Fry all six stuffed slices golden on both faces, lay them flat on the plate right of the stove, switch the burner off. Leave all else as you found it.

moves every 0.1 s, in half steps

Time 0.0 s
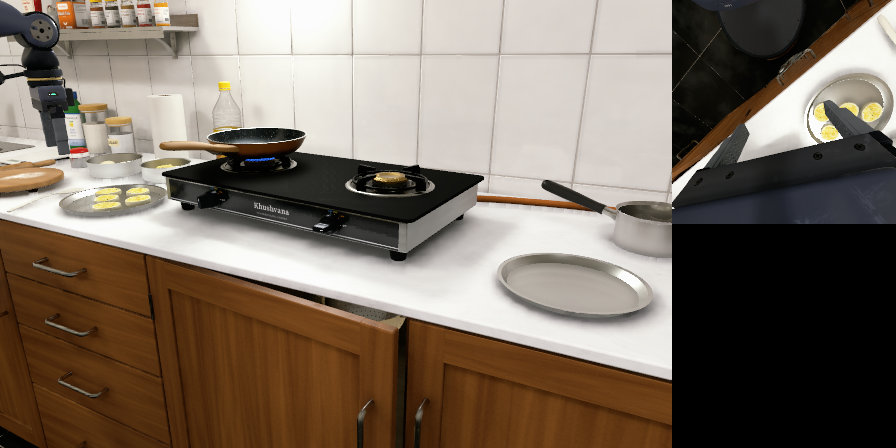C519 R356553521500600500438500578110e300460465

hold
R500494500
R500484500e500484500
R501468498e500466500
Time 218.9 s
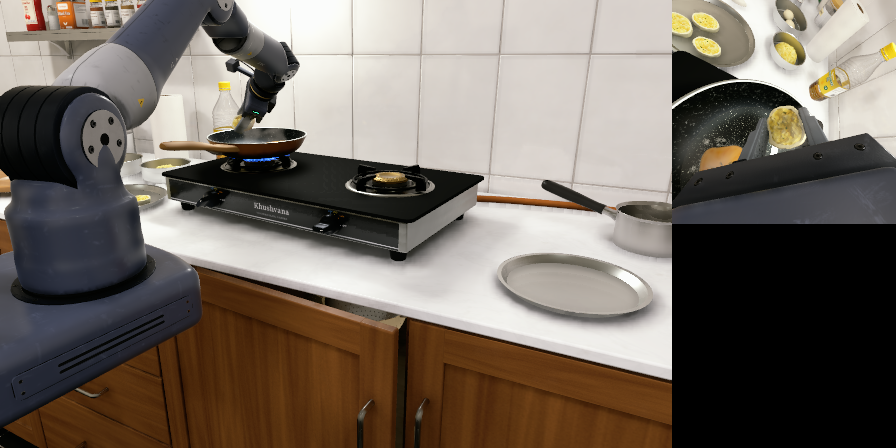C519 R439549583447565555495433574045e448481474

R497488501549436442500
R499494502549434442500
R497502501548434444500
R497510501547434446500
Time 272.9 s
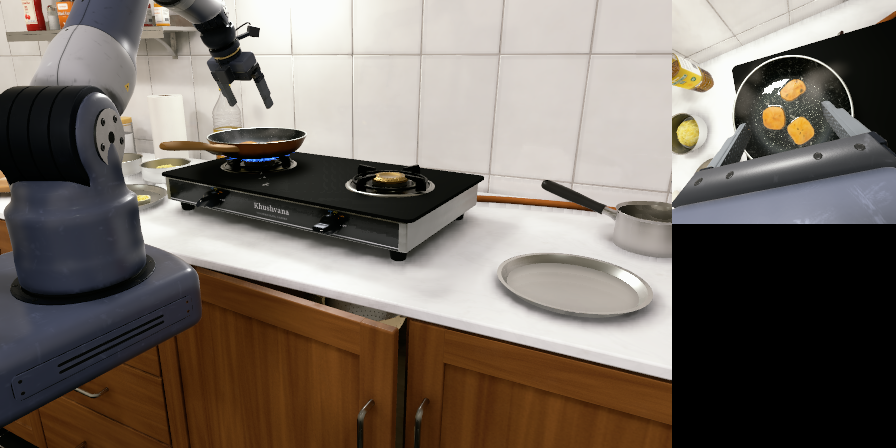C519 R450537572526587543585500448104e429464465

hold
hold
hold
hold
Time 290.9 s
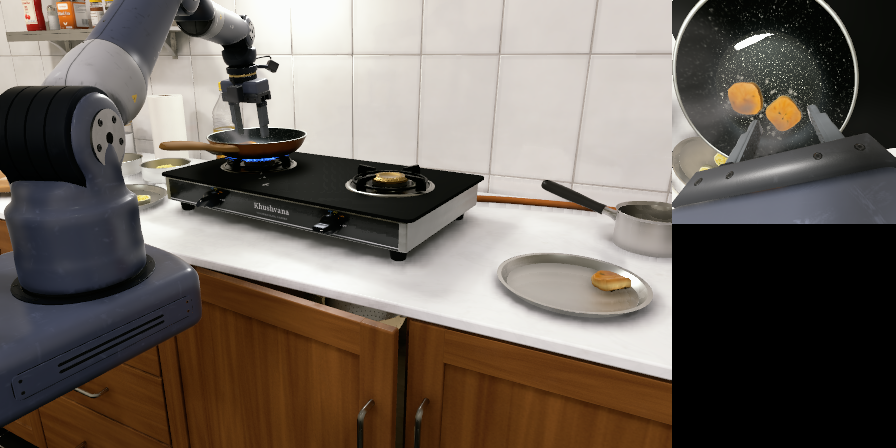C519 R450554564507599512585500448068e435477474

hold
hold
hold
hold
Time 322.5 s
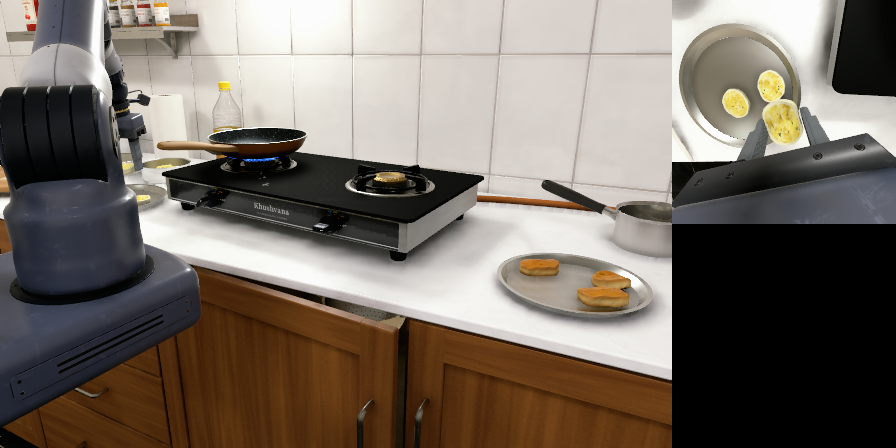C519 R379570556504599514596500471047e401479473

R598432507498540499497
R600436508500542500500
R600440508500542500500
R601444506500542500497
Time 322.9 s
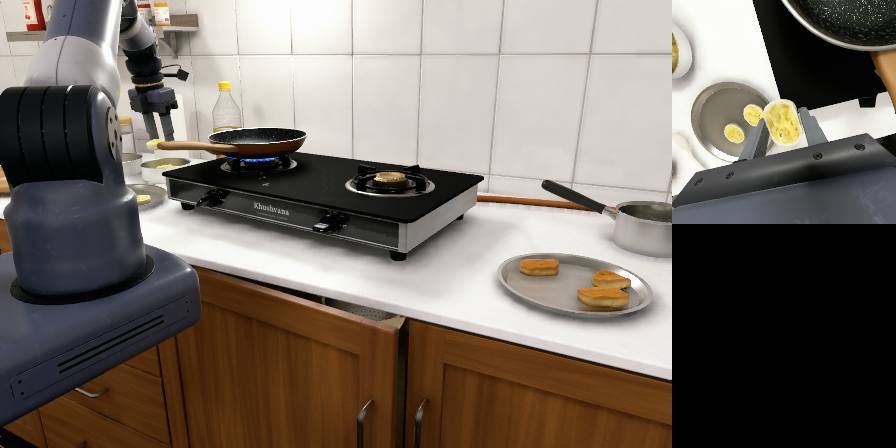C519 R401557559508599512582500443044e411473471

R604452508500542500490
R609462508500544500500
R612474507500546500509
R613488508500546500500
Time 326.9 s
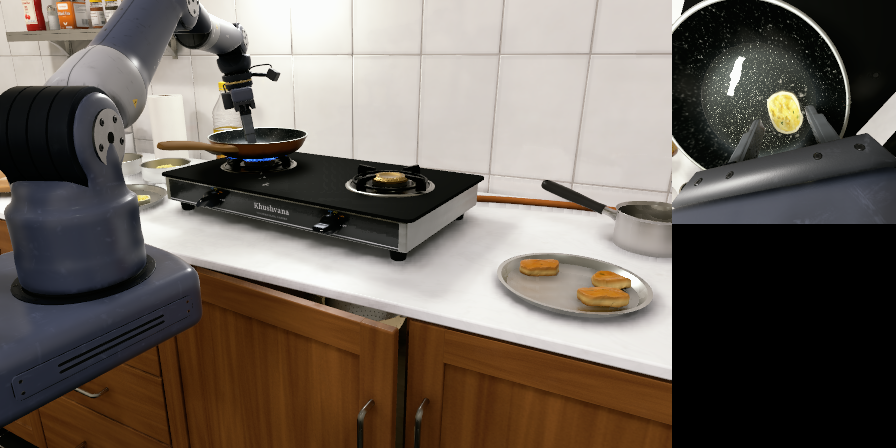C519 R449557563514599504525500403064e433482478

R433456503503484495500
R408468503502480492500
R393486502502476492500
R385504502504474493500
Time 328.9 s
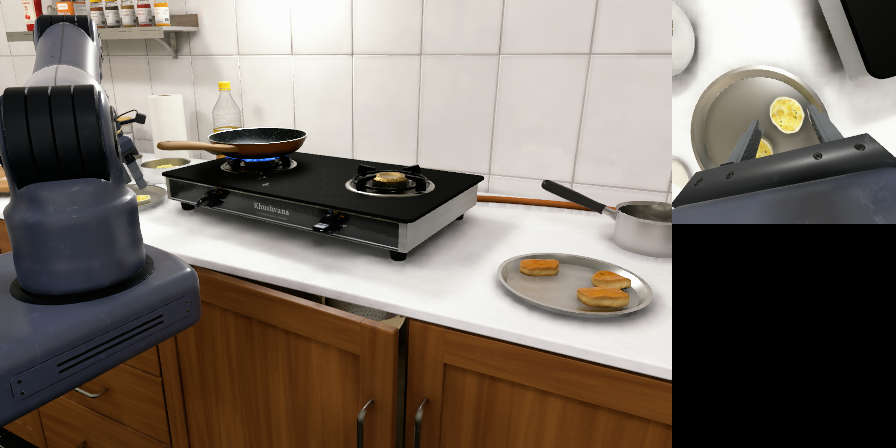C519 R374586568523594525575500434067e391500479

hold
R504498497
hold
hold
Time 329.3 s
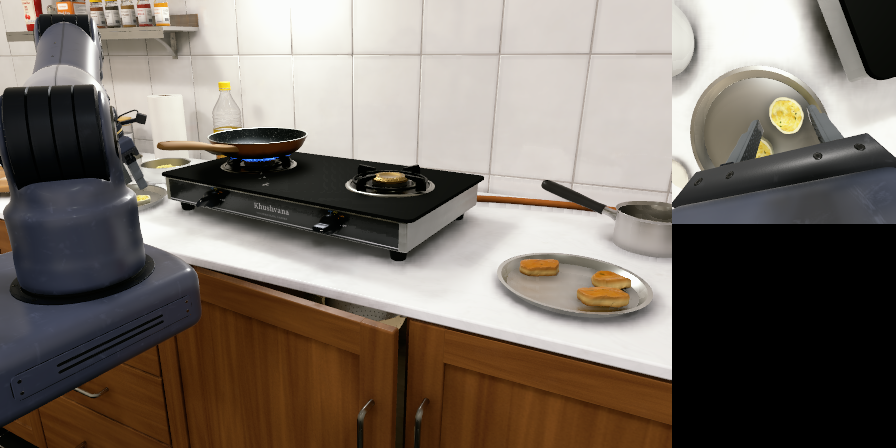C519 R374586568523594525575500434067e392500479

R501498498
hold
hold
R503506499
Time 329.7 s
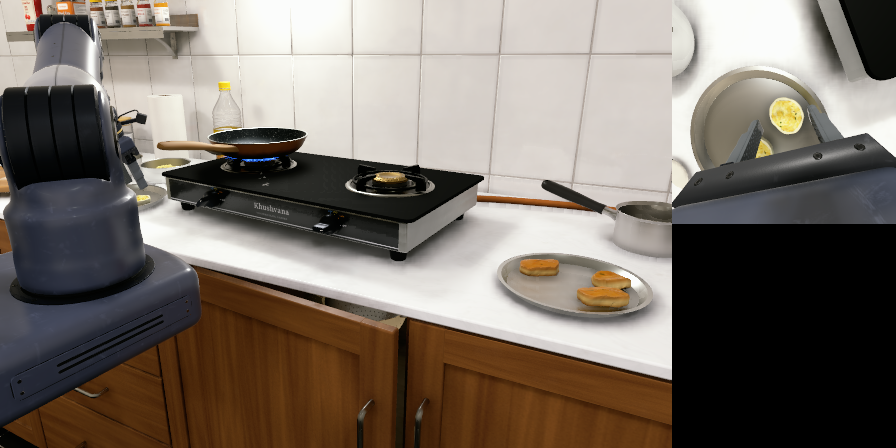C519 R374586568523594525575500434067e392500479

R503514499
R504524502
R504530502
R502534501
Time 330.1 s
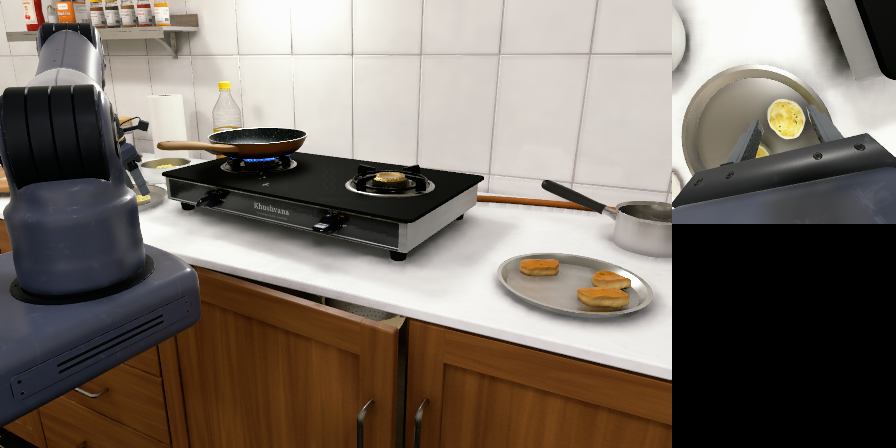C519 R375591568523594525575500434067e392504480

R501530498
R501524498
R501514498
hold
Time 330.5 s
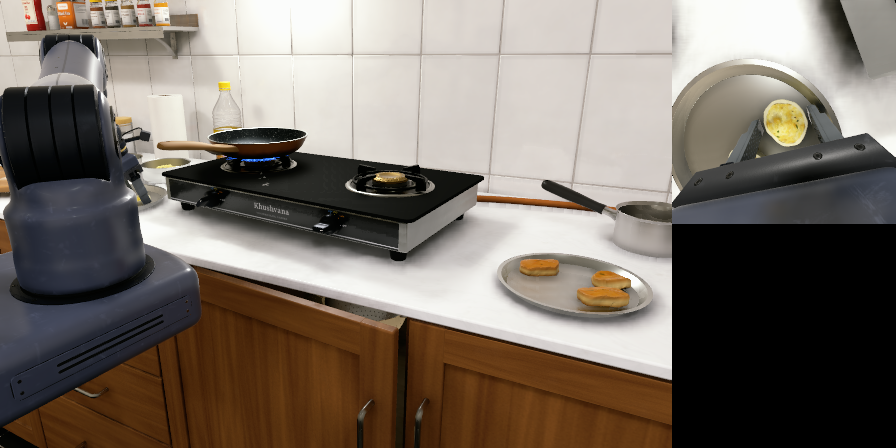C519 R375597569523594525575500434067e391508481

hold
R501500498500500500475
hold
hold
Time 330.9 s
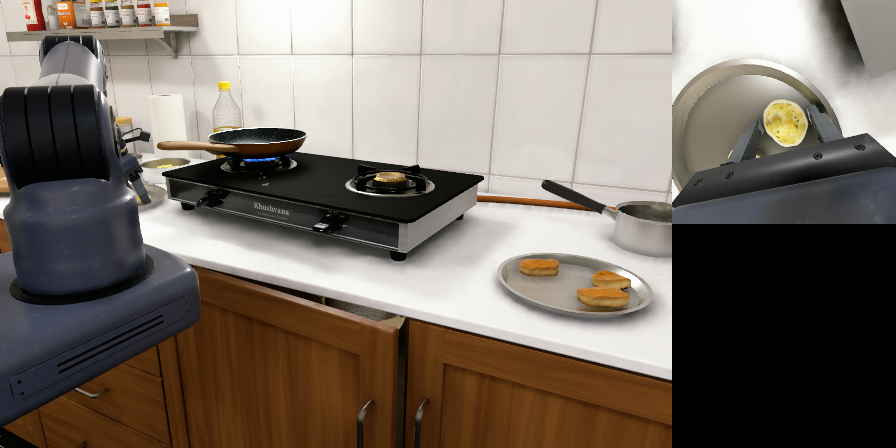C519 R375597569523594525575500434067e391508481

hold
hold
hold
hold
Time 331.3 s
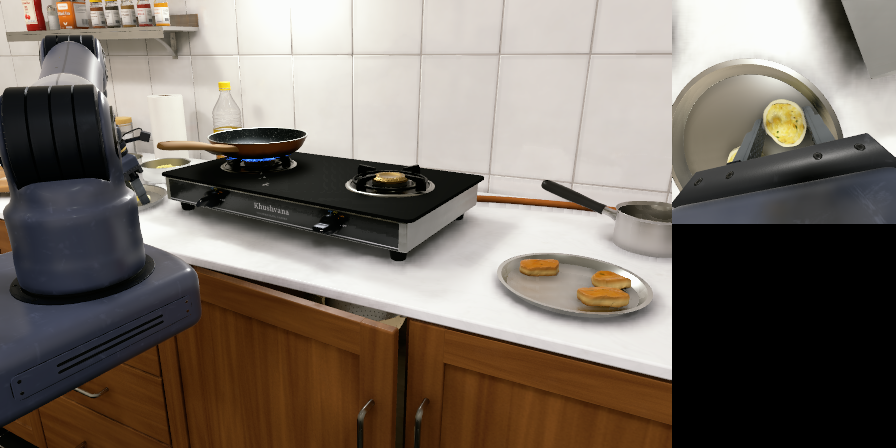C519 R375597569523594525575500434050e391508481

hold
R502500496500500500497
hold
hold
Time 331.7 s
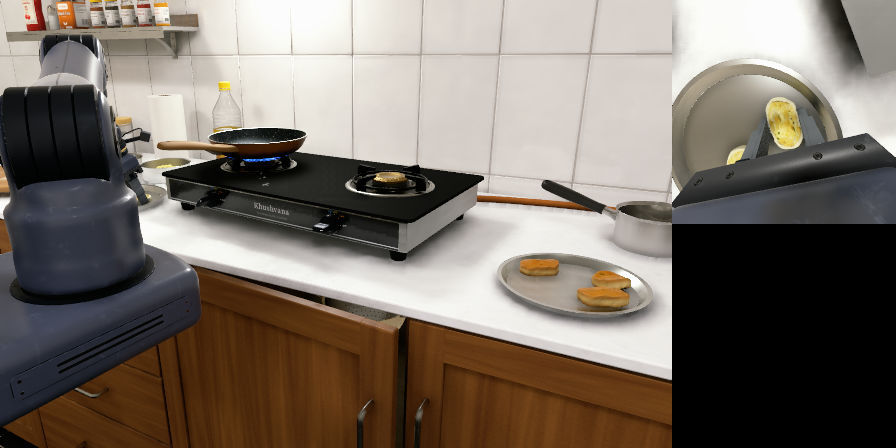C519 R375597569523594525575500434040e391508481

hold
R501494498
R501486498
R501472498
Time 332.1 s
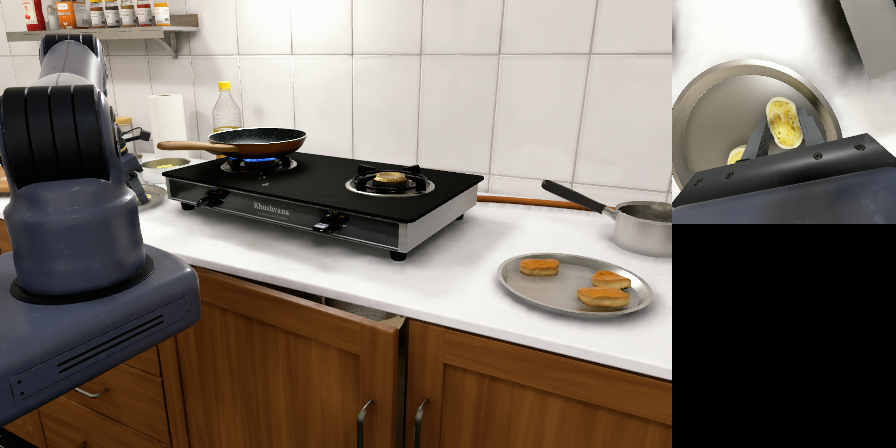C519 R375596569523594525575500434040e391507481

R505460498
R516442500
R531428501
R551416507
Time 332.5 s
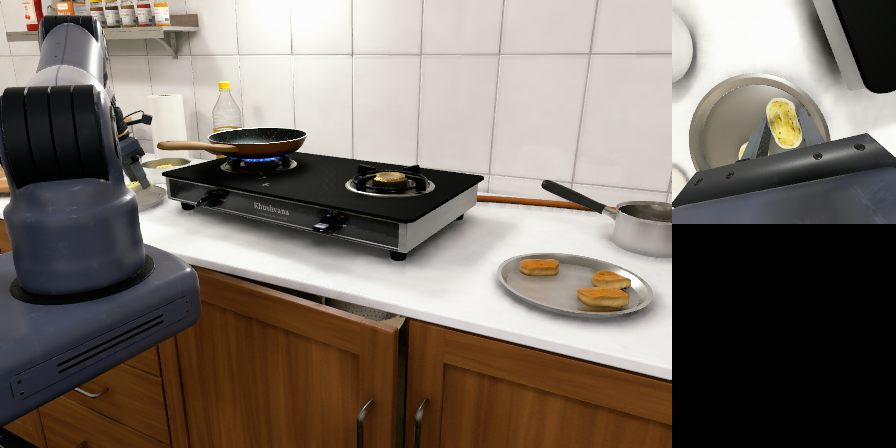C519 R378584569523594525575500434040e394499479

R566410508
R578404510
R582406512
R586410512
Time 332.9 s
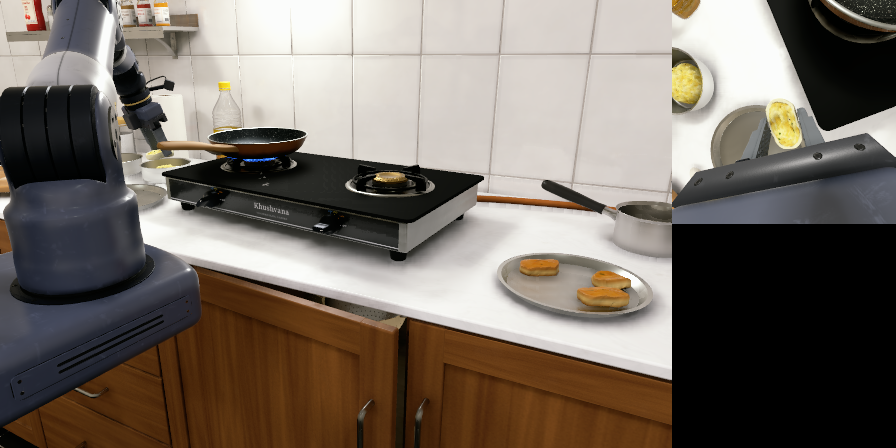C519 R394564572522594525575500434040e403487477

R588416513501500498497
R596430515501500498496
R602450516500500500500
R612472519
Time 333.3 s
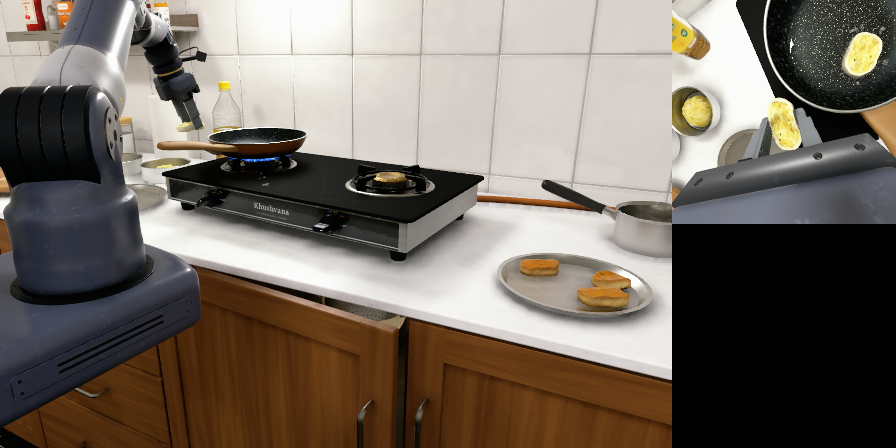C519 R415549576523594525575500434036e414482477

R617490519
R607504516
R592508515
R565506510501500498503
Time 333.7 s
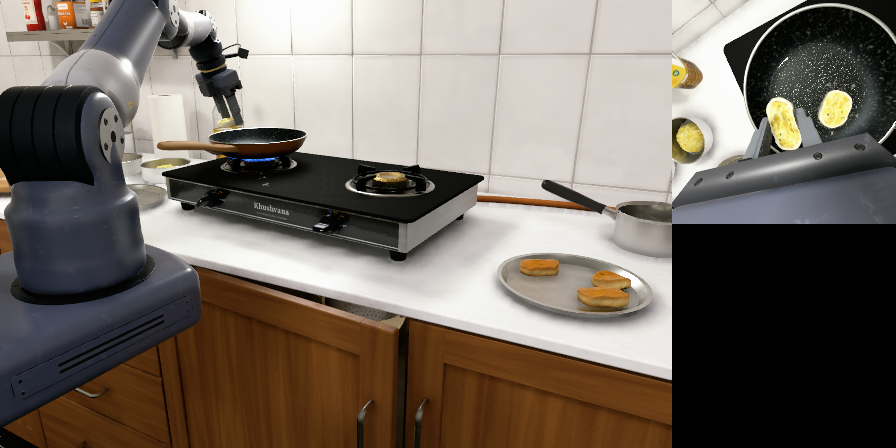C519 R439549581522594525575500434036e425487480

R541504504
R519500499502500501500
R505498498502500501497
hold
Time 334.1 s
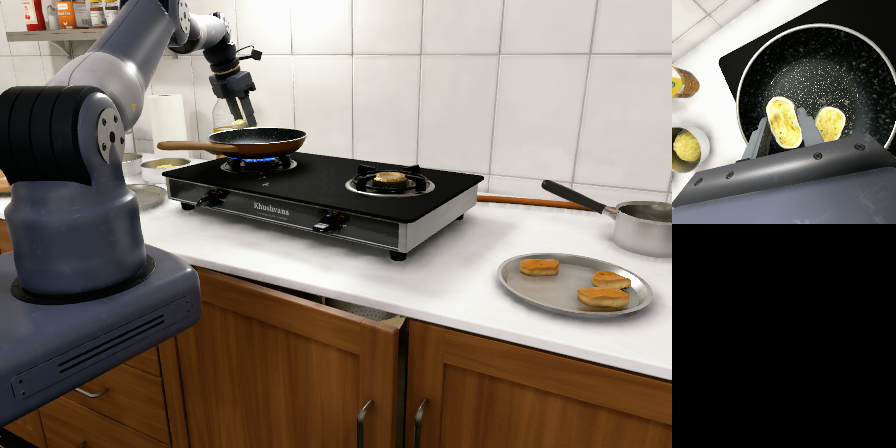C519 R444550582522594526575500434039e428489481

hold
hold
hold
R502506496
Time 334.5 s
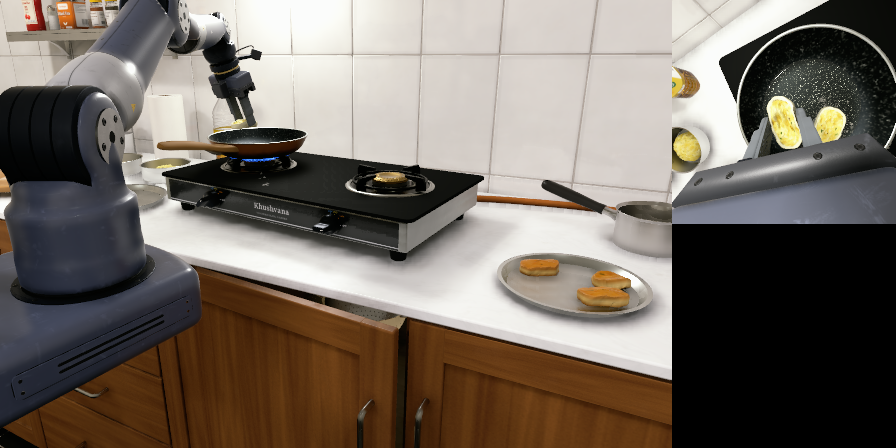C519 R444550582523594526575500434036e428489481

R500518496
R499530497
R499540497
R499544497
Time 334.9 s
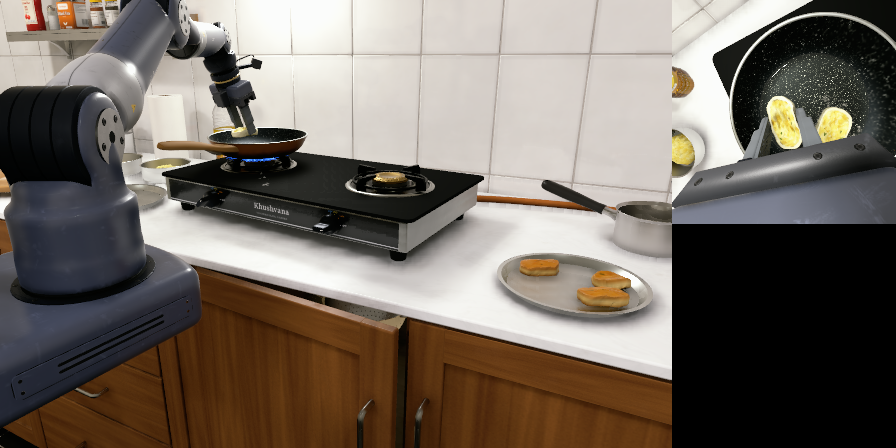C519 R444557582523594526575500434036e428490482

R501538498
R501526498
R502516496500500500520
R500506496
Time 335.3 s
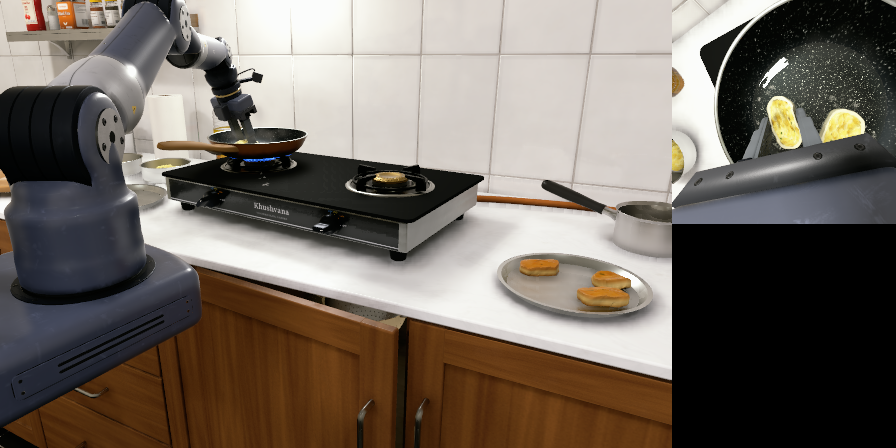C519 R444564582523594526575500434039e428492482

hold
hold
hold
hold
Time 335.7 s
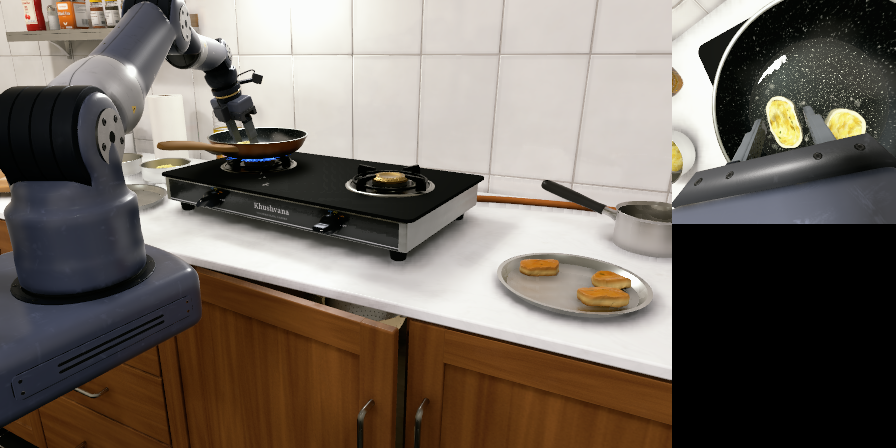C519 R444564581523594526575500434056e428492482

hold
R501488498
R499476497500502500500
R493462496503508504500
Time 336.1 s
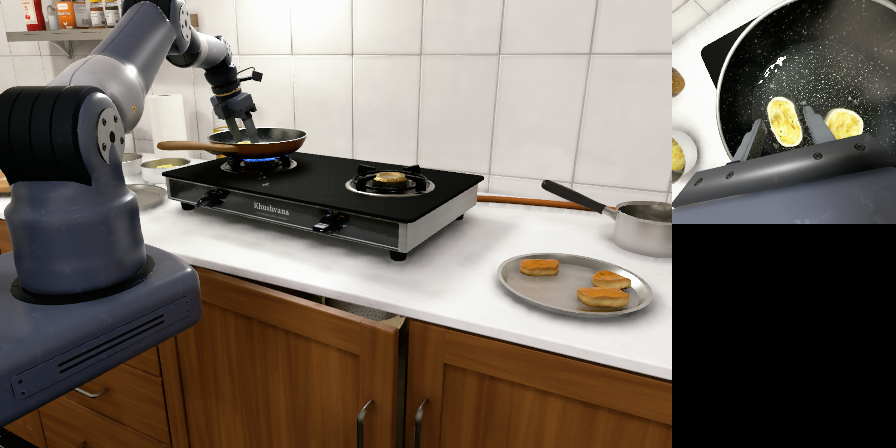C519 R444562582523594526575500434056e428492482

R487452495507518508518
R474450493510536515500
R462452491516552522500
R448462491519568528500
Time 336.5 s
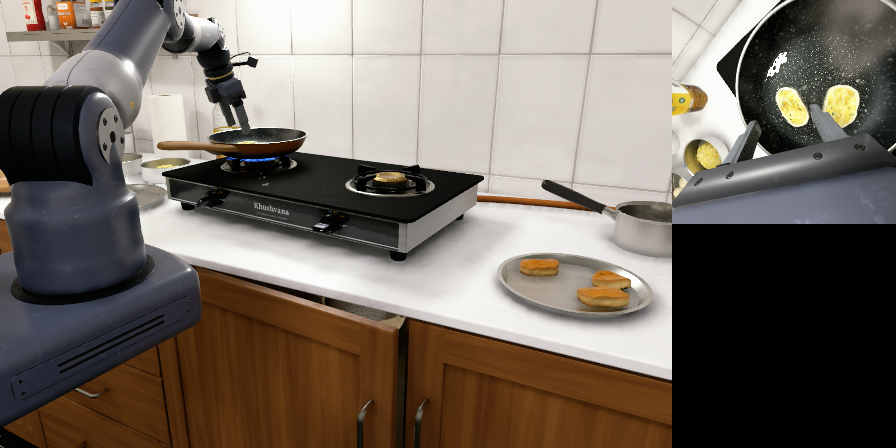C519 R438552581520594528555513417074e426486480

R439468490521580534500
R435480490520584538500
R436490488518586539500
R436500488514588542500
